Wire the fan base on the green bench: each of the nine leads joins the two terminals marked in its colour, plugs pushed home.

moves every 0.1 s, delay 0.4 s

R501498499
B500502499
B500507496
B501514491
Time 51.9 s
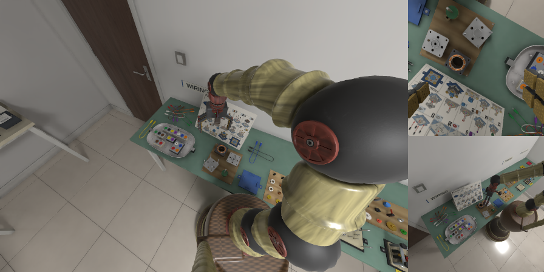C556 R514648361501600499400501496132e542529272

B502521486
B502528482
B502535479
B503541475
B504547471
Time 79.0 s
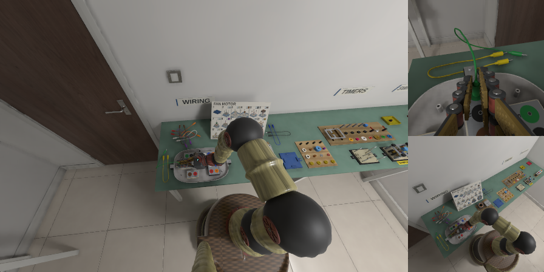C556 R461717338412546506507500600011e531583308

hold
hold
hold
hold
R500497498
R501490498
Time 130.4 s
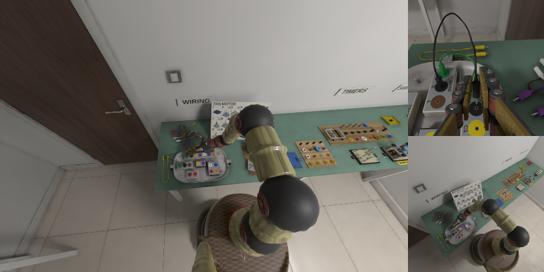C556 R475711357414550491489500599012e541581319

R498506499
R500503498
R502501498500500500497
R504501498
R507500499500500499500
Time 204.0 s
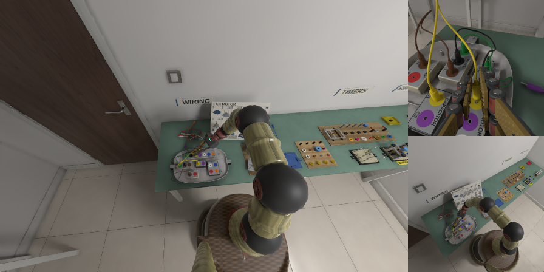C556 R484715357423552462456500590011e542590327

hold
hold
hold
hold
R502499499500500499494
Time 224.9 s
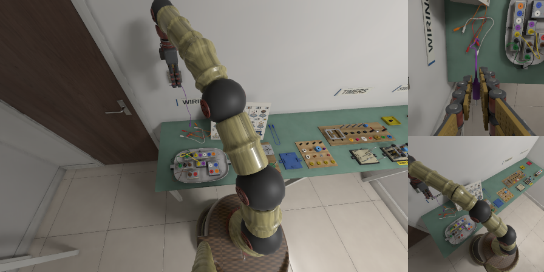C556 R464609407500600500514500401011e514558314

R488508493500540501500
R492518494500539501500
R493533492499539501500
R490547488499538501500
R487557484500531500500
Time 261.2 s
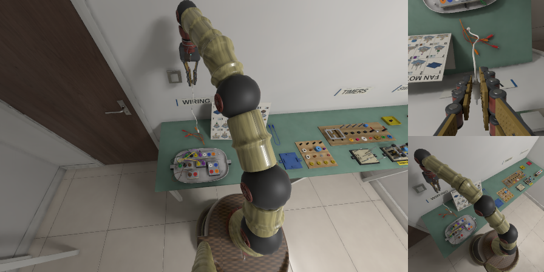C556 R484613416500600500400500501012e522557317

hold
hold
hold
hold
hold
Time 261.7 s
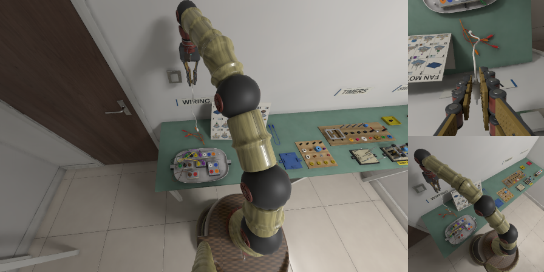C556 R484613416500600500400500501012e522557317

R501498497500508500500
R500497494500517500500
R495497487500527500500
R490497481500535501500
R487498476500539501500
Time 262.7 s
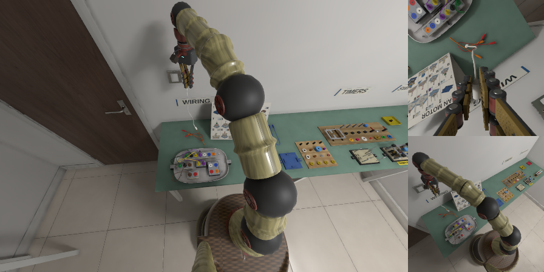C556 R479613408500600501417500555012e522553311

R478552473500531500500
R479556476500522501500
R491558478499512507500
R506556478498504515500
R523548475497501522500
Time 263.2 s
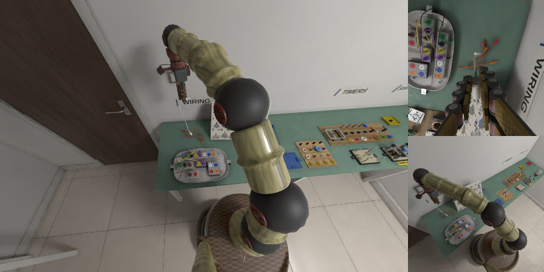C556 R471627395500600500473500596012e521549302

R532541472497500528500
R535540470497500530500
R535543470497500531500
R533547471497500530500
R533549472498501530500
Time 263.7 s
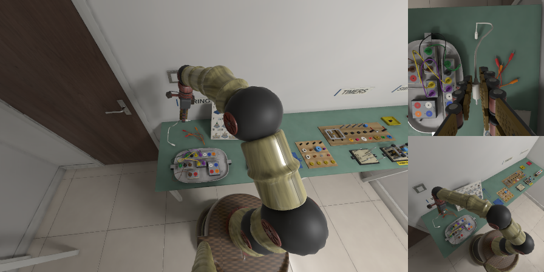C556 R472657383478598497488501599012e526550296

R532550473498501529500
R531549473498500527500
R525545478498500522500
R519542483499500516500
R511536489499500509500
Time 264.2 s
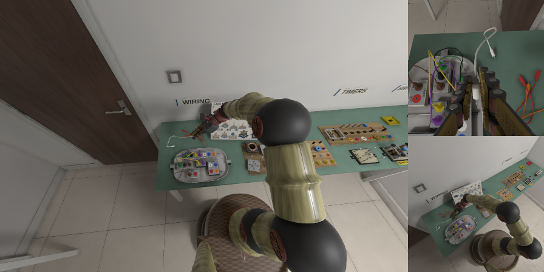C556 R488681368431572492489500599012e542556296

R505531494
R501522498
R500514499501500500500
R501506498
hold
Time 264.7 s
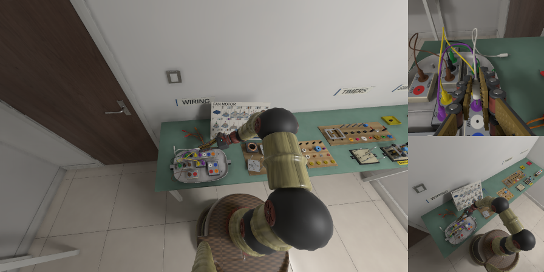C556 R497703359412547490489501599012e553578312

hold
hold
hold
hold
R500498500
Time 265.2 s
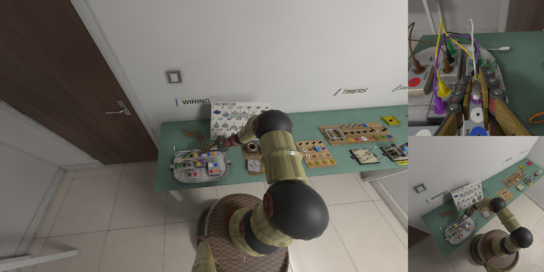C556 R497709359412547490489500599012e554584316

hold
R500498500
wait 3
R502502499
R503505498
R504506498
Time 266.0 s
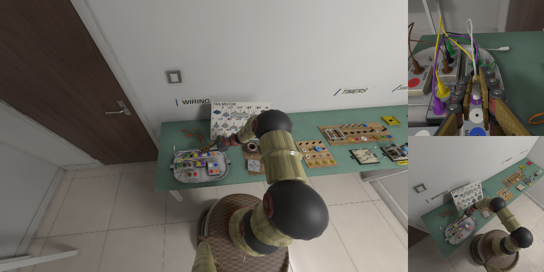C556 R497709359412547490489500599012e554584316

R504505499
hold
R501500499
hold
hold
R503500499
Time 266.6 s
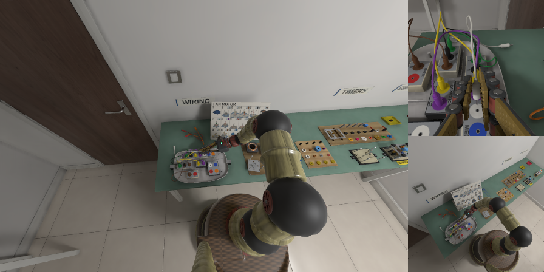C556 R498712359412547490489500599012e555586317

R506502499
R504504499
R499506499
R498506499
R500504498500500500497
R502501498500501500507
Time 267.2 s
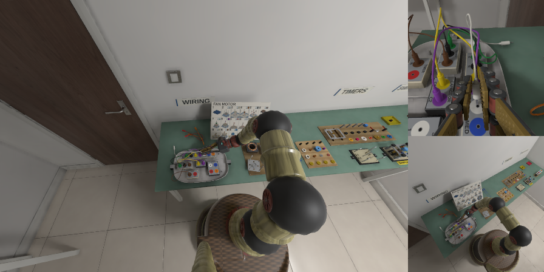C556 R499713359412547490489500599012e555587317

R504500499499501499500
R507499499499500499500
R510499499
R512499499
R511500499
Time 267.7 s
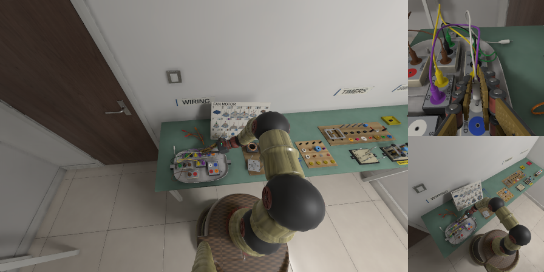C556 R499715359412546491490499599012e556589319

R507500499
hold
hold
hold
R501500498500500499490
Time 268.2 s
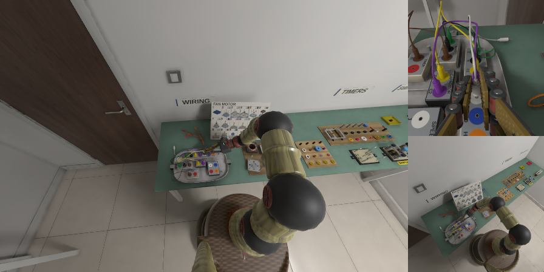C556 R503715360412546491489500599012e558589319

hold
hold
hold
hold
hold
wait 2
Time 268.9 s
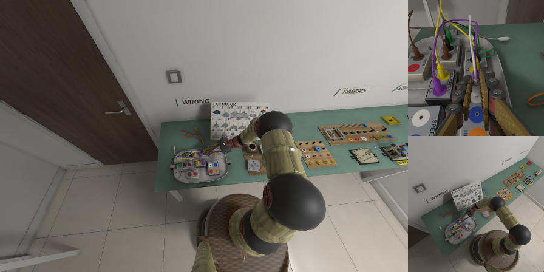C556 R503715360412547491489500599011e558588319

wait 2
R501501498
R501504498
R501508498
R501511499
R500511499
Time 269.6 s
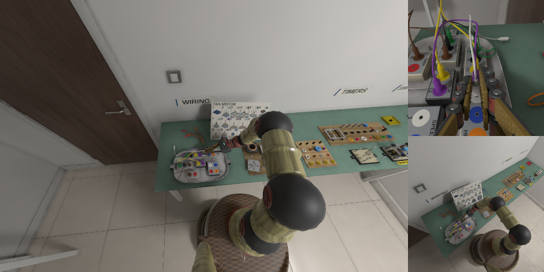C556 R503715360412547491489500599011e558588319

hold
hold
hold
R500503498
R500501498
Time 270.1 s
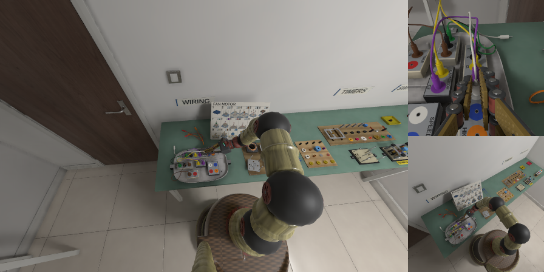C556 R503717360412546490489500599011e558591321

R500499499
R500497499
hold
hold
R501498499500500500510
hold
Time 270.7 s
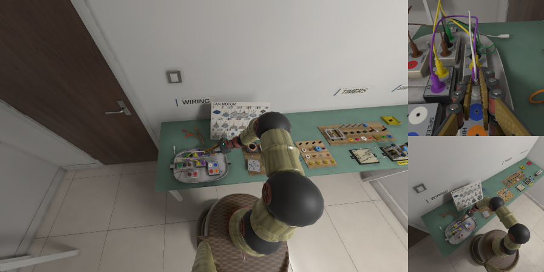C556 R503717360412547490489500599011e558590320

R501499499
hold
hold
hold
hold
R501497498
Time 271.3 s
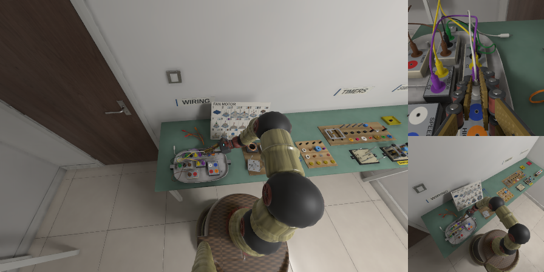C556 R503717360412547490489500599011e558590320

R500490498
R500481499
R500471499
R499466499500498499500
R493470502501490496500
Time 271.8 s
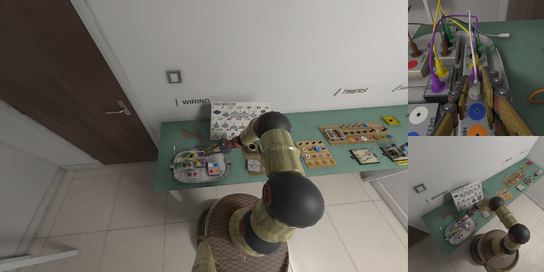C556 R503717359412547490489501599021e558590320

R486477505502482493500
R478480507503474490500
R474478508505468487500
R471478508507465486500
R470480507508465487500
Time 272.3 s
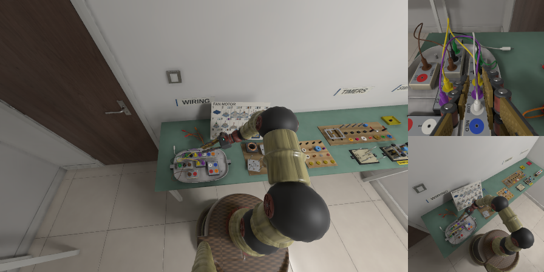C556 R501703361416551484481500598021e555580316

R469484506510465489500
R469487507512465491500
R469490507513465492500
R468492507514466493500
R468494506515466495500
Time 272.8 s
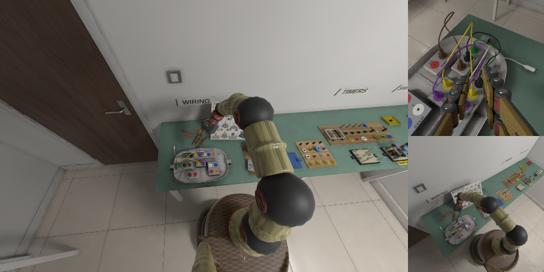C556 R487694364450571450430501571021e538575320

R468496506515466498500
R468496506515466500500
R469495507516465501500
R470494507516465503500
R470494506515466505500
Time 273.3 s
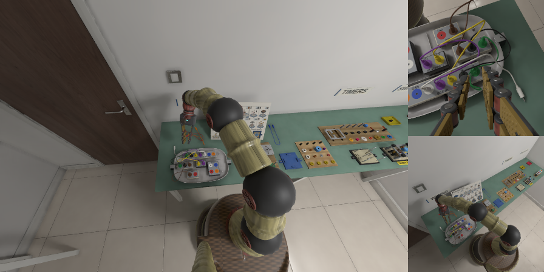C556 R471690368493587452401500516021e518576319

R471492506514466507500
R472491507513466508500
R475490507512469509500
R479491506510472509500
R484494505507479508500
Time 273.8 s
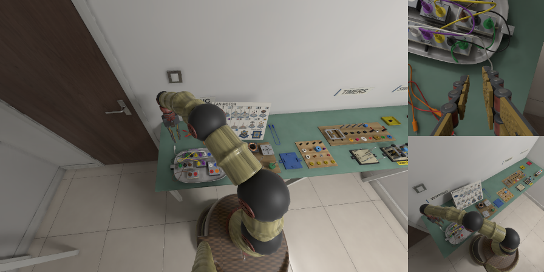C556 R454689373511597479411500454021e505574312

R489499503504485505500
R494505501502492503500
R498508500
R501506499
hold
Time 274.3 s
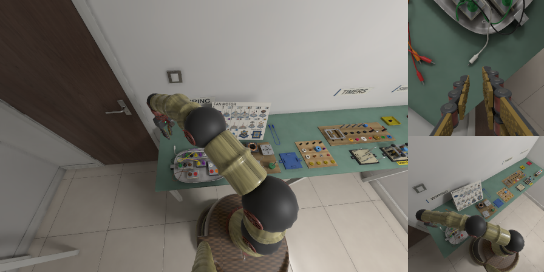C556 R442686377502600499443500418021e503570305

hold
hold
hold
hold
R502502498500503500500
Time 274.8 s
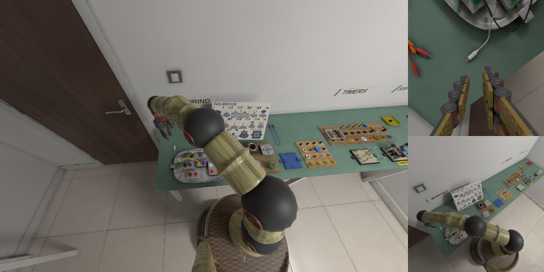C556 R441689377500600500447500415021e503571304

R502507498500507500500
R504517496500513500500
R504526496500520500500
R506535495500527500500
R506539495500531501500
R506541494500532501500
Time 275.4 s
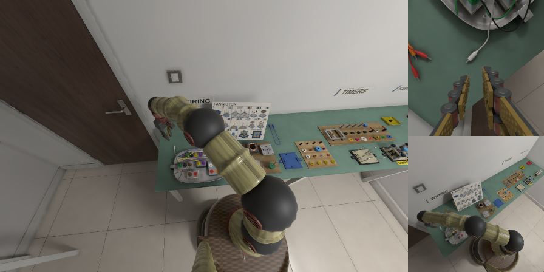C556 R441690377500600500443500418021e502572305

R506539494500530500500
R505533496501525500500
R504530497501519500500
R502525498500511501500
R501522498500504501500
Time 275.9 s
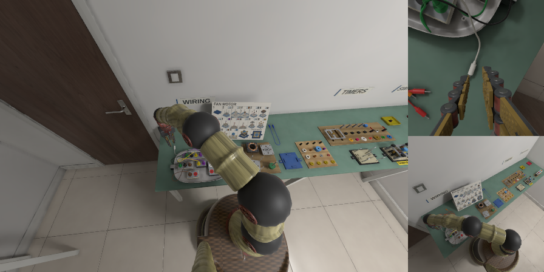C556 R444709375500600499412500452021e500579308

R501516499
R502511498
R501504499
hold
hold
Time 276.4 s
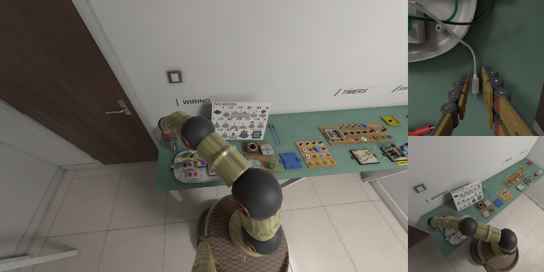C556 R445725374500600500402500480021e497587311

R501498499500500500489
hold
hold
hold
hold
hold
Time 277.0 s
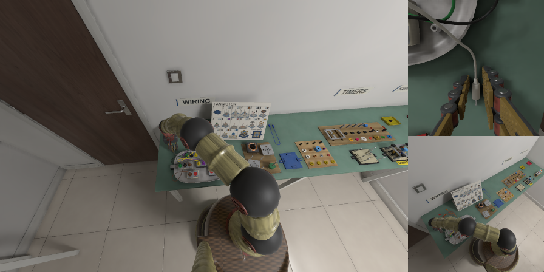C556 R445728373500600500402500480021e497589312

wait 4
R501497499
R501493499
R501486499
R501479499
R501474499
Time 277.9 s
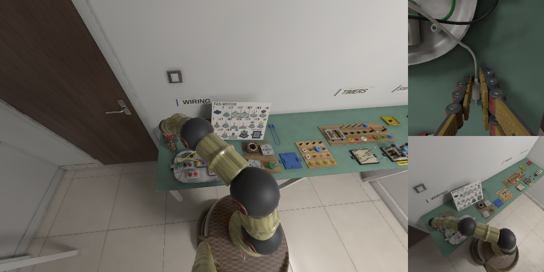C556 R445728373500600500402500480011e497589312

R501478499
R501485499
R501493499
hold
R501498499
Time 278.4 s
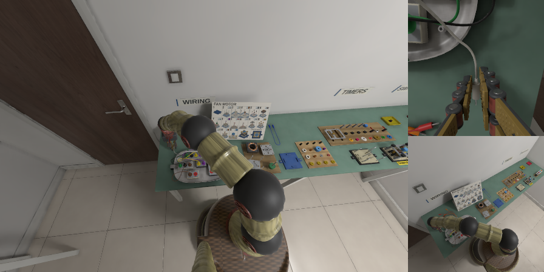C556 R445720373500600500402500480011e498585310

hold
hold
hold
hold
hold
R502498498
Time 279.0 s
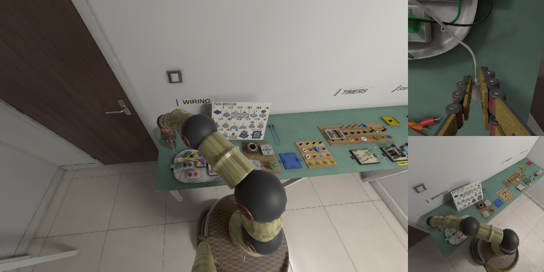C556 R445718373500600500402500480011e499583309

Re501514498
R501498499
hold
R502495498500502500500
R504490497499505500500
R508479495498511500500
R513467491497517500500
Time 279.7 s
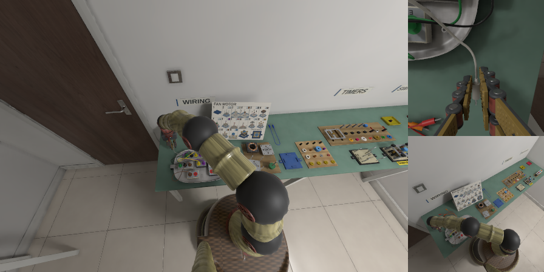C556 R445718373500600500402500480011e499584309

R519454488496524500500
R524446485494530501500
R530445482491534502500
R537450478488536503500
R544460474486536505500
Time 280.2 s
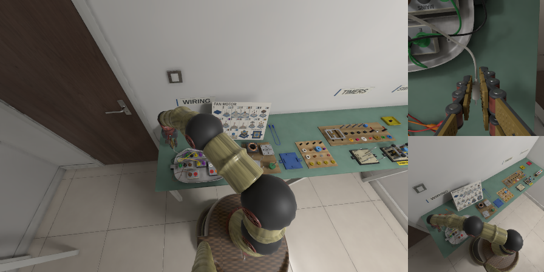C556 R449709371500600497400500498011e503579306

R550470471486535508500
R554477468486535511500
R556479467486535513500
R557481466488534515500
R557482466490534516500
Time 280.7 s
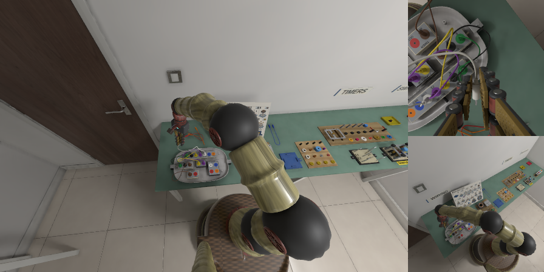C556 R466685361487598483418499557011e519561297

R553487468492533518500
R547495473494532519500
R535509481496528520500
R521523491498524520500
R509533498499519519500
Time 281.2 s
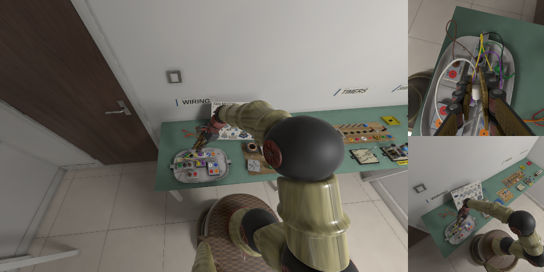C556 R494675344450585483467499594011e542550278

R502536503501516517500
R500537504502513515500
R501540503503510512500
R504540503502507508500
R506537503501504504500
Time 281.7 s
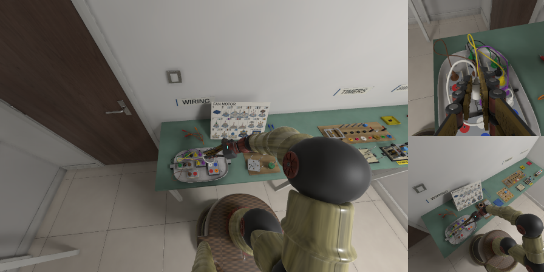C556 R506684339421561508511500599011e551555272

R506529502
R504520500
R503511500
Re504497517
hold
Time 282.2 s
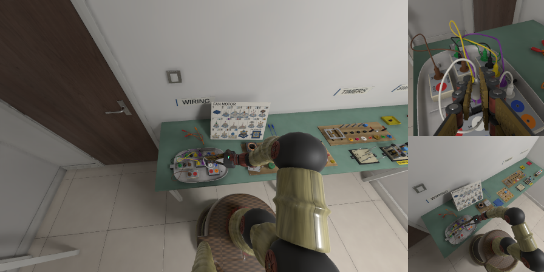C556 R507704341414547521524501597011e557573287

hold
hold
hold
Re501497508
R500499499e501499508
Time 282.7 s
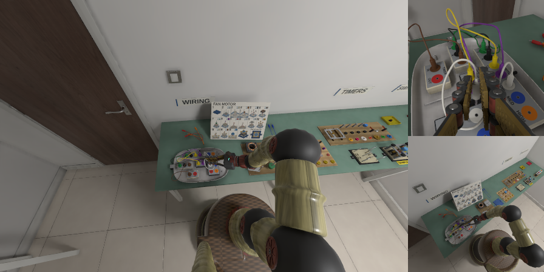C556 R508709341414547521524501597011e559577293

Re501500507
hold
hold
hold
R506504497
R511509496
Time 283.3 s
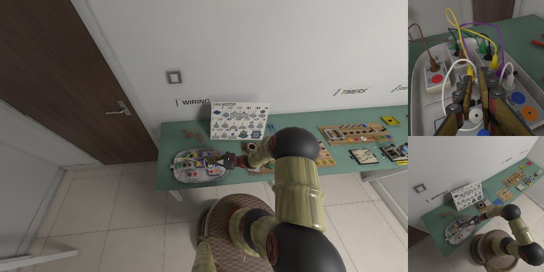C556 R507710341414547521524501597011e559577294

R508510497
R502507499
R498505499
R497504500
R498503500
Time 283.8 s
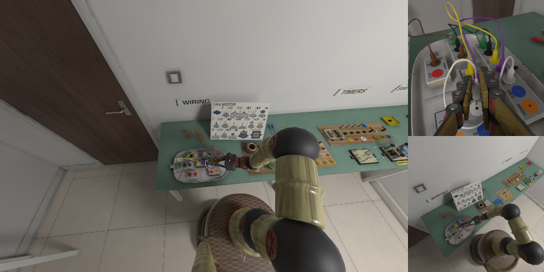C556 R510712340414547521524501597011e561579296

R500503499
R502500498
R504499497
R507498496
R510498496
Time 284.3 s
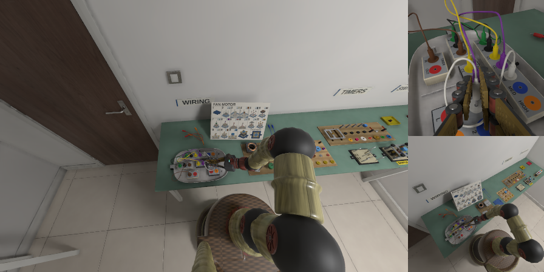C556 R509716340414547521524501597011e561582298

R511499497
R510500497500500499500
hold
hold
R501500499
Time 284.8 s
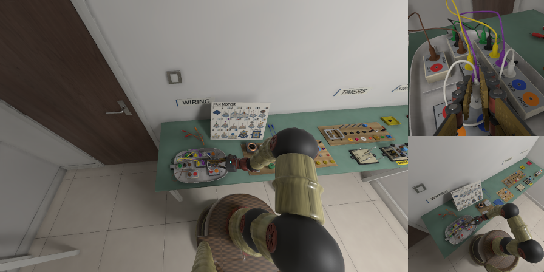C556 R512715340414547521524501597012e563582297

hold
R501500499500500499494
R501500499500500499494e504498513
R501500499500500500494
Re502498509
hold
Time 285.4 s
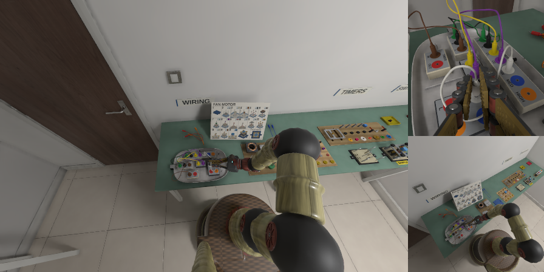C556 R513715340414547521524501597011e564582297

hold
hold
hold
hold
hold
